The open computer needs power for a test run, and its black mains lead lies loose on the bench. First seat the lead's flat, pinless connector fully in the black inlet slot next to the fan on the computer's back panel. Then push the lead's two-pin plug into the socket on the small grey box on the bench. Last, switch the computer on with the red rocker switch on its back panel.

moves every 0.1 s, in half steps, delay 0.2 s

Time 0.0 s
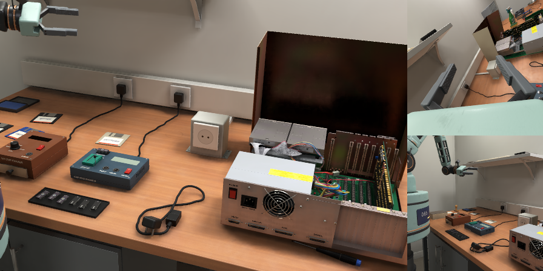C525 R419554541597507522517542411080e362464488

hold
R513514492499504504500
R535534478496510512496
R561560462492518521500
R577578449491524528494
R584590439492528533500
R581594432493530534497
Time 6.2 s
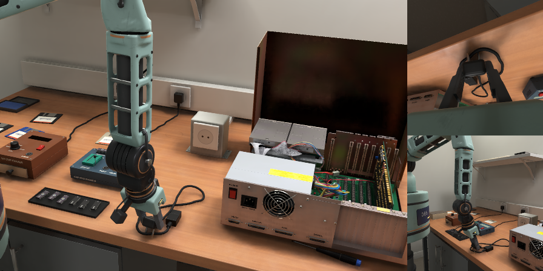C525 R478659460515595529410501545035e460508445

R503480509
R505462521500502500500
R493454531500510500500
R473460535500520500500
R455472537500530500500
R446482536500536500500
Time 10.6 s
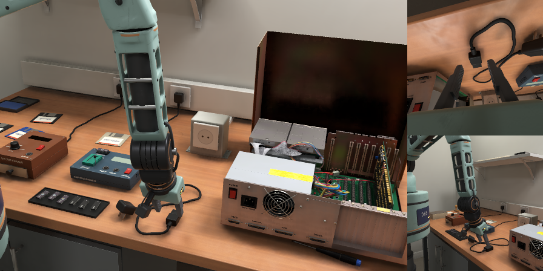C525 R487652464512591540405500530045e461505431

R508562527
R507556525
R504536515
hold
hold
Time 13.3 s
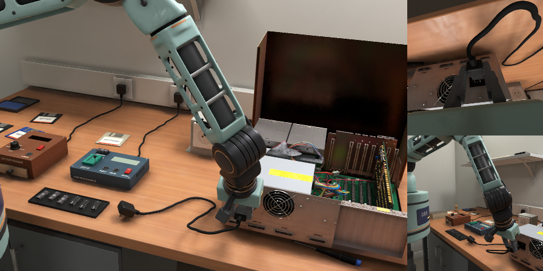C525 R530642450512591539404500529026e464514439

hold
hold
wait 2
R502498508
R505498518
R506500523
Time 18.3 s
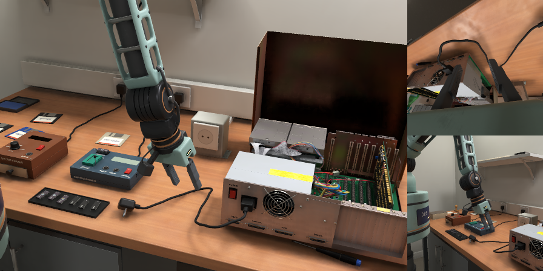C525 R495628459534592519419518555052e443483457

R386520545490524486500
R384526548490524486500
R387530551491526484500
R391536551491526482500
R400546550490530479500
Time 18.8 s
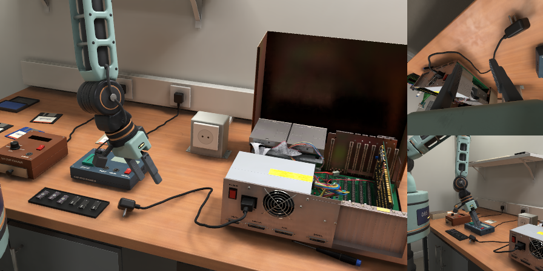C525 R471632468544590507430529566052e426489489

R414556547490532476500
R443558533490532476500
R473554518492530477500
R495538507494520484500
R503522499497512491500
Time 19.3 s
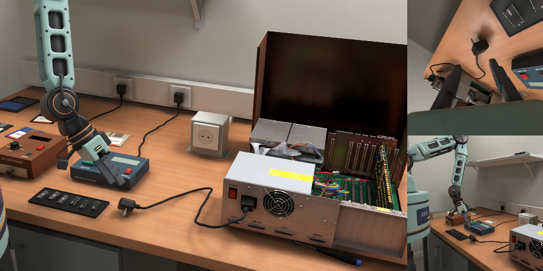C525 R453643477557581490452544576052e396510519

hold
hold
hold
R512516496
R525532493500500500497
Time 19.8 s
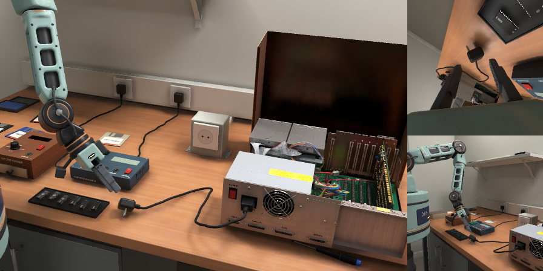C525 R453647478561578484460548578052e391516522

R534546490
R536548491
R531540490
R525532493
R515520496
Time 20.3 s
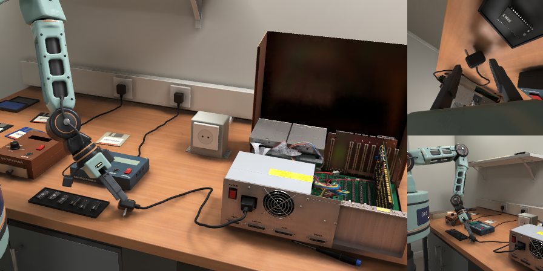C525 R459654476561578483460548578052e398525522

hold
hold
R500498500500500500460
R500498500500500500460
R500500500500500500490
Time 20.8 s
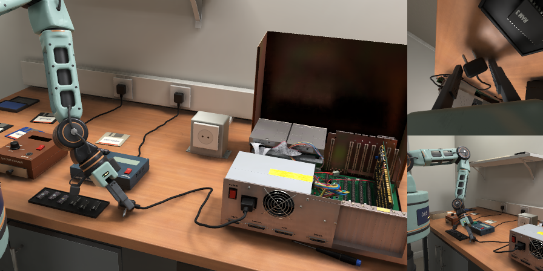C525 R461658475561578483460548578045e401527522

R500500500502500501490
R500500500502500501490
R500500500502500501490
R500500500500500500500
hold
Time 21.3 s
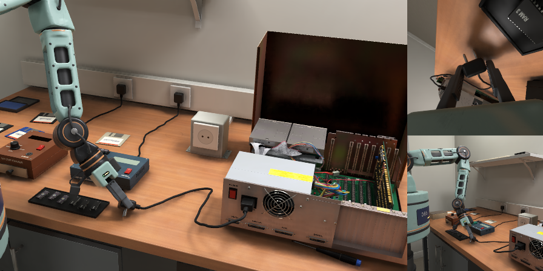C525 R461658475560578484460547579040e402526521

hold
hold
hold
R501494503508506498500
R502488504517514500500
R504480508527522499500
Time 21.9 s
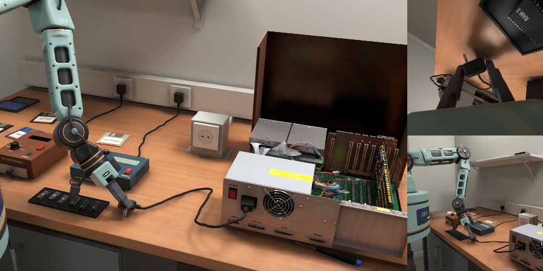C525 R461658476561578484461547579039e402526521

R506476509534528500500
R508476513536530501500
R510476517538530502500
R515476520538530502500
R516478523538532502500
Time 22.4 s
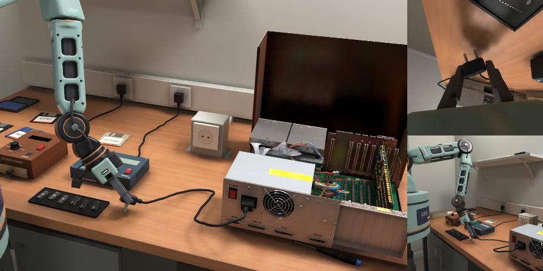C525 R463653478558581491478527594038e414516513

R518480527535532502500
R519482528534532504500
R523484533535532505500
R525484534535532505500
R527486538534532507500
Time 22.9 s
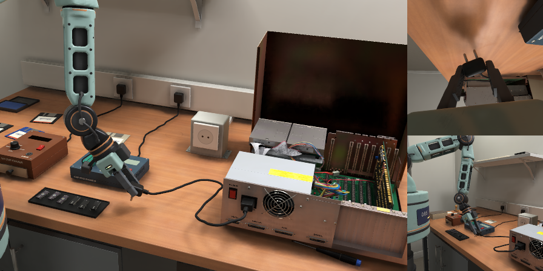C525 R467649484555583499501500600038e426506501

R529486539534532507500
R529488542534532507500
R532490542535532510500
R532490544535532510500
R534490546534532511500
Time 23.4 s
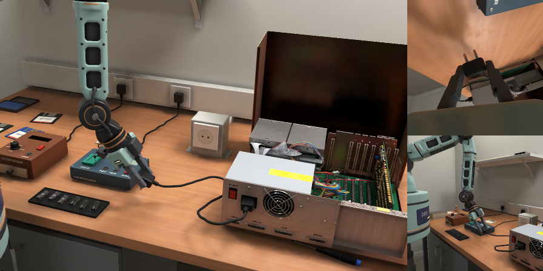C525 R473647492552585508525476594038e435501489

R533492547532532510500
R533492550531532512500
R535494551532532513500
R537494552532534513500
R538496551531534514500
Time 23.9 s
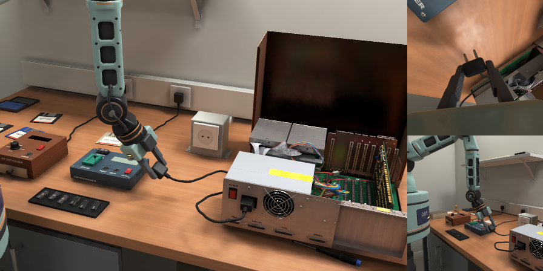C525 R480645503548586516549458577038e443500479

R537496552531534514500
R534496553531532514500
R535496551530532516500
R537496552530532516500
R536498554529534518500
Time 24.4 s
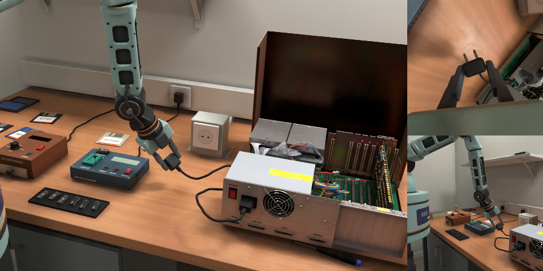C525 R488645514543587525570450551038e449503471

R534500553529534518500
R532498552528534519500
R531500551528532519500
R531498551528532519500
R529500549527532521500
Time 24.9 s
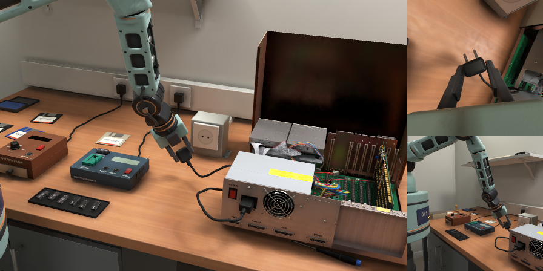C525 R496645526538586533586454520038e454509466

R527500548527532521500
R526500547526532523500
R524502546526532523500
R522500545525532524500
R519502543525532524500
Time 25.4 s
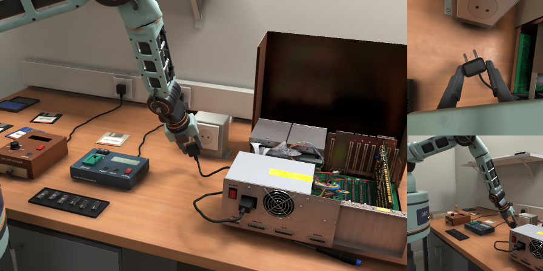C525 R502645536533585541594468490038e458515464

R518500541525532524500
R514502539525532524500
R512500535522530525500
R508502527517526521500
R505500518513516514500
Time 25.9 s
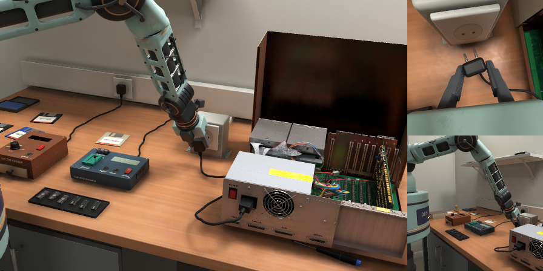C525 R505646545528583548593489464038e459522464

hold
R501498503503502502500
hold
hold
hold
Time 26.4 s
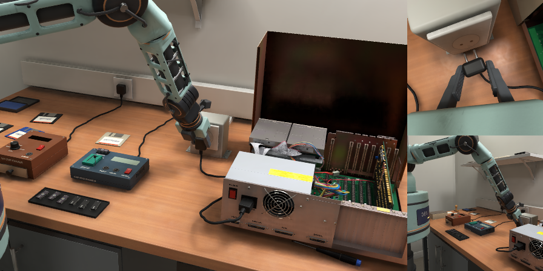C525 R506646547526582551590498457038e460523465

hold
hold
R501498503502504504500
R501498506504506508500
R502498508505508511500
R500498510505506511500
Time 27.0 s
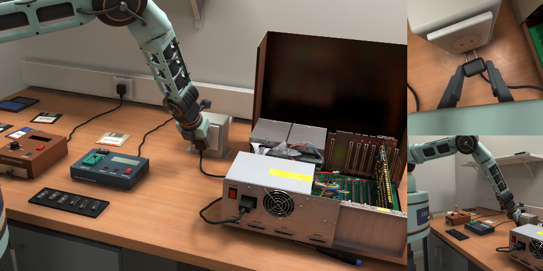C525 R506646547526582550590499456038e459523466

R500498510505506511500
R501498513506506509500
R504498515
R505498518
R507498525
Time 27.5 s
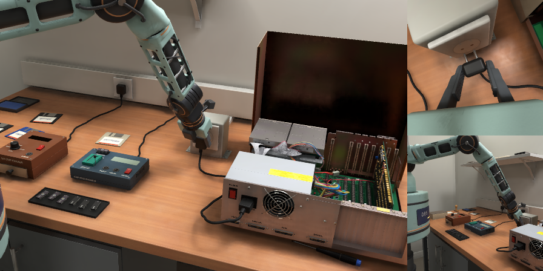C525 R506646550522582552587507452038e457523470

R507498529
R508498523
hold
R507498522
hold
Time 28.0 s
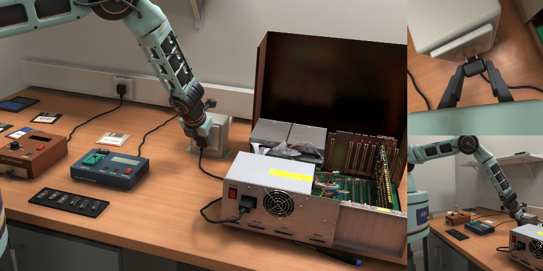C525 R507646551522583552587507451038e454523476

hold
R503498509502502497500
R500500500502502494500
R499500494501500488500
R500498493499500487500
R501498496
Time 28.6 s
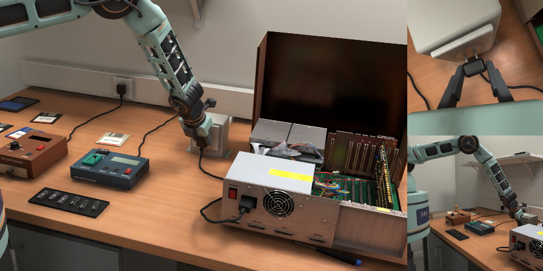C525 R507646552524583551587505451038e457523472

R501496503
R500498510
R504498512
R504498515
R506498519
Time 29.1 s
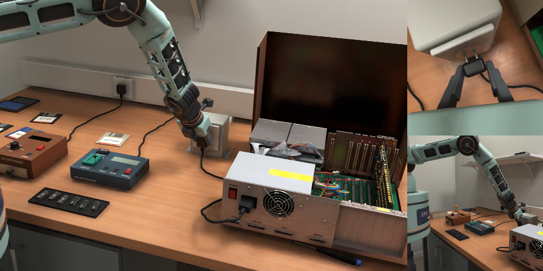C525 R507646552528582551587501451038e458524470

hold
hold
hold
hold
hold
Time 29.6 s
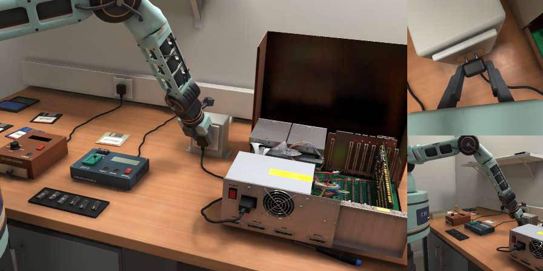C525 R508646553528582550587500451038e455524474

R501498506
R501498503501500498509
hold
R502498501501498498500
R500498500500488500500
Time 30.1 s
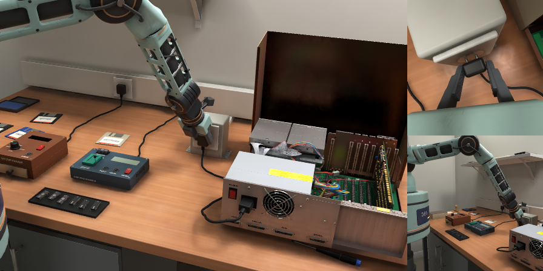C525 R508646553528582550587500451038e456524473

R499498502500476500500
R497500501500468500507
R497500501500468500500
R497500498498478499509
hold
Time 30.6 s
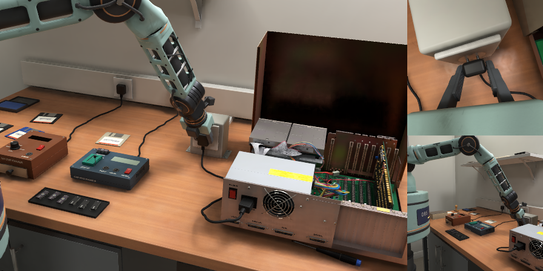C525 R508646554520582554594500465037e455525475

hold
R498498499500500500490
R498498499500500500490
R500498500500500500463
hold
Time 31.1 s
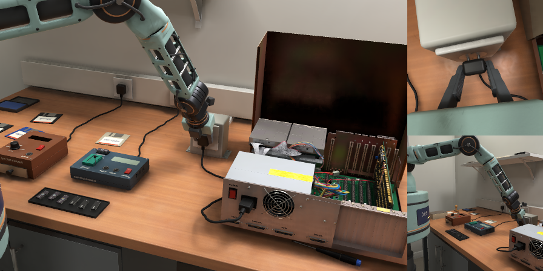C525 R507646554517582555595500470037e455525475

hold
hold
hold
hold
hold
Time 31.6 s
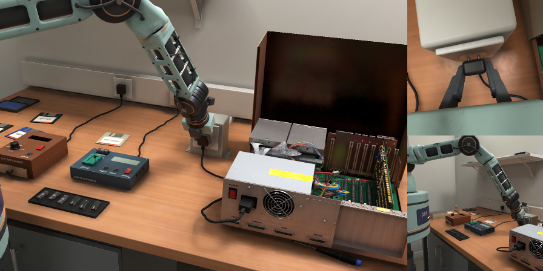C525 R507646554517582554595500470035e455525476

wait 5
R501498503506500499500
R503498507510502500500
R506498516
R508496527
R513496538
R513496541
R513496541
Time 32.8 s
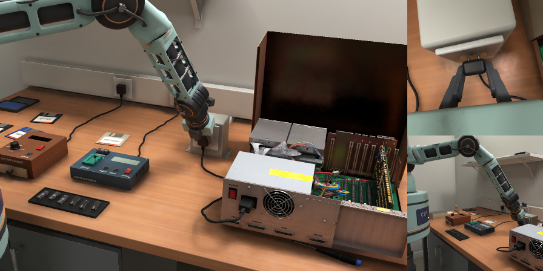C525 R508646555517580557595501470035e456526474

R511496537
R508498523
R503496509
R500496500
R499496494
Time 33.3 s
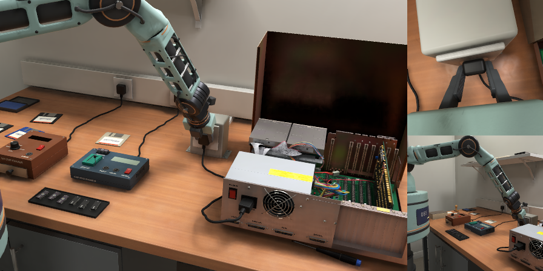C525 R508646556517581556595501470035e455527476

R497496493
hold
R499496494
R497496493
hold
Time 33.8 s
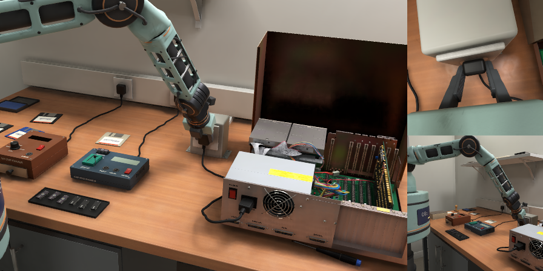C525 R508646556517580557595501470035e456526474

R497496493503502499511
hold
hold
hold
hold
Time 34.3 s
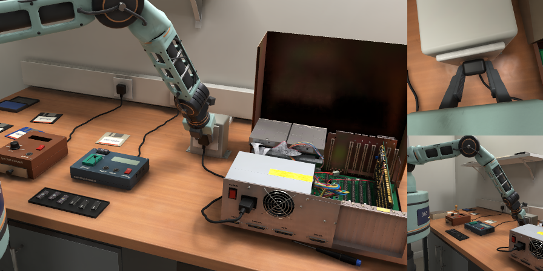C525 R508646555518580557595501470042e456526473

hold
hold
hold
R495476482
R491452464
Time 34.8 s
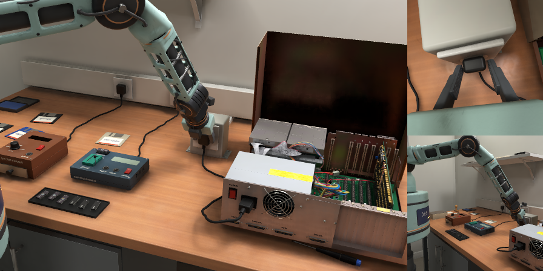C525 R508645555518580558595501469046e457526471

R489424439
R486414422497500501500
R490416410
R492420399496498502496
R499430390496498502500
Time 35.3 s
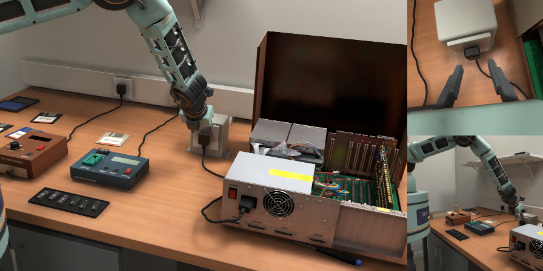C525 R506632543518580557595500469046e458511459

R503438383496498502489
R507448381496500502500
R510454378496500502484
R513462375496500502500
R515468374496500502493
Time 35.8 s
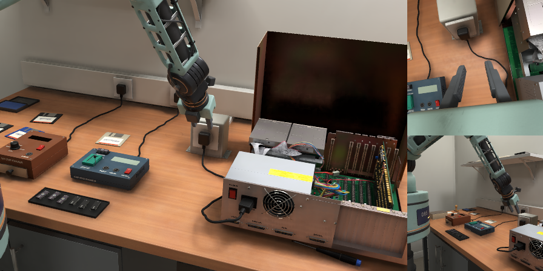C525 R506618518517582555595500469029e455495444

R519476372496500502500
R521482371497498501493
R523490372496498499500
R525500373494498501493e498494440
R529510374e503506443
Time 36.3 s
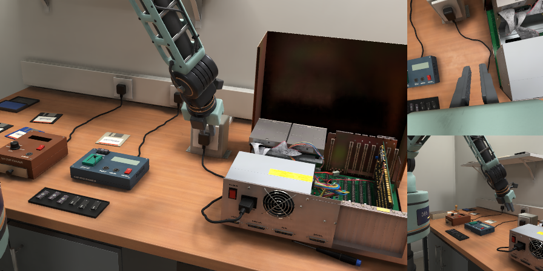C525 R510613491517583553595500470015e451488430

R532524376496500502494
R537544384496500502500
R537562397494500501500
R535586425494500501500
R534602451494500501500
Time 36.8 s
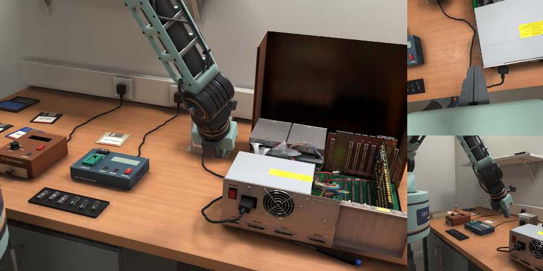C525 R517620465515585550595500470000e454492419

R526600479
R519584496496500499500
R509550504
hold
hold
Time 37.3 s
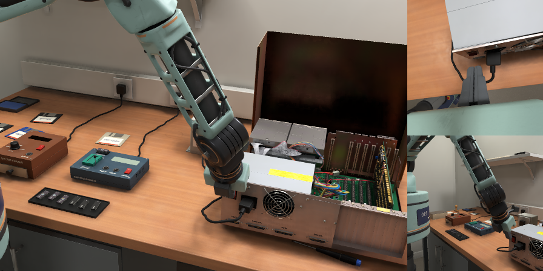C525 R523639460515587548596500470000e462508418

hold
R505500513
R509500526
R510500534
R508498530
hold
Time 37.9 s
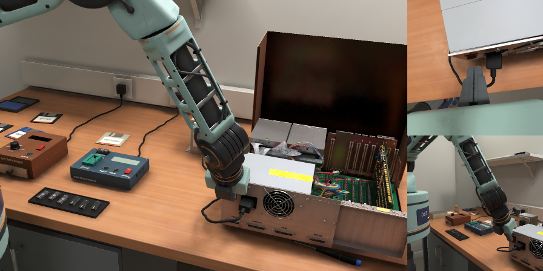C525 R524639462515587548596500470000e463510421

hold
hold
R497486491
R491470472502500501504
R483442454500500500506
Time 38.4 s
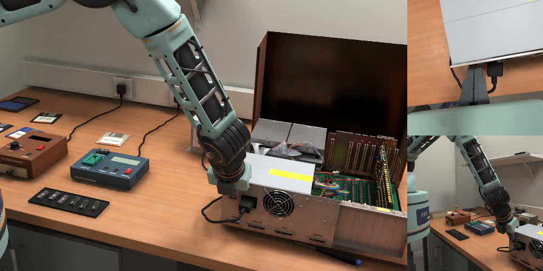C525 R524639464515587547595500470000e462509422

R476420447500500500527
R473404452
R469398457500500500540
R468396458500500500540
R467400460502500501538
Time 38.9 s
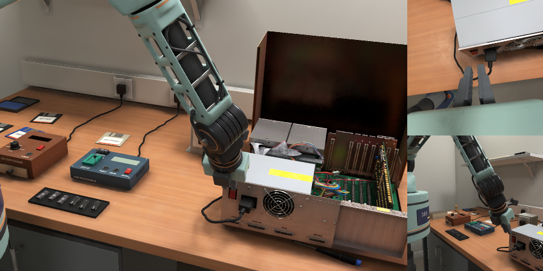C525 R520625455515587547595499470034e455494417

R471414468
R478432475
R489460485
R495480494
hold
